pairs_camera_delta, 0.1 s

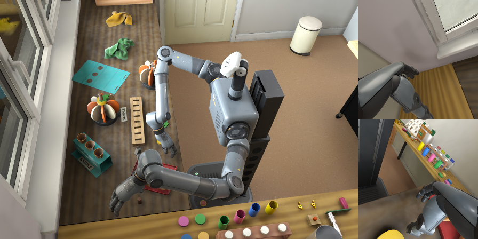R -64 174 1787, -2 63 77, 63 61 -48, 70, tips 17 3 123, 27 89 125, 6 90 125, -13 40 67. L -199 301 1178, -3 62 78, 83 -42 37, 96, tips 17 13 122, 29 -106 123, 6 -107 125, -18 -107 121. Base. Camera 1541, 3 -62 -78

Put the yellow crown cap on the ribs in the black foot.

R: position x=+1 y=-9 z=-10 rotation rx=+0.0 ry=+0.1 rz=+0.0 thumb thumb_x=+0 thumb_y=+0 thumb_z=+0 index index_x=+0 index_y=+0 index_z=+0 middle middle_x=+0 middle_y=+0 middle_z=+0 ring ring_x=+0 ring_y=+0 ring_z=+0 | L: position x=+0 y=+0 z=+0 | base forward=+0 left=+0 turn_left=+0.0
